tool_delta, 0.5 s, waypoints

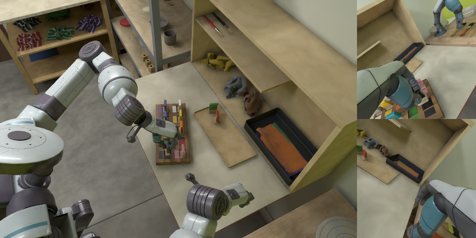R 167 939 339, 0 100 0, 90 0 43, 74, tips 21 10 153, 30 105 154, 5 106 155. L -49 979 609, 6 100 1, -99 6 -8, 7, tips 21 -44 153, 29 -71 154, 6 -72 154. Base. Camera 1088, 0 80 61, 100 0 0

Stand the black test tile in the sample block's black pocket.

R500500500t500500500i500500500m500500500 L503504517500500501493t502488497i500508497m500504498 B500500500
